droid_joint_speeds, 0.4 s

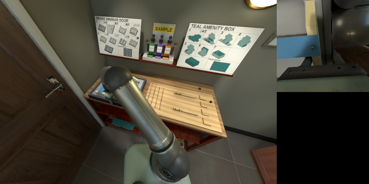R joints -44 46 -12 89 12 47 -41, 508 337 33, -1 -1 -100, -93 37 1, 61. Torso joints 468. Base. Camera 10 145 697, 65 -4 -75, -6 -100 0

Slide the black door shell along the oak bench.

[0.04, 0.03, 0.02, -0.06, 0.00, 0.03, -0.04, 0.53, 0.000, 0.000, 0.000, 0.000]
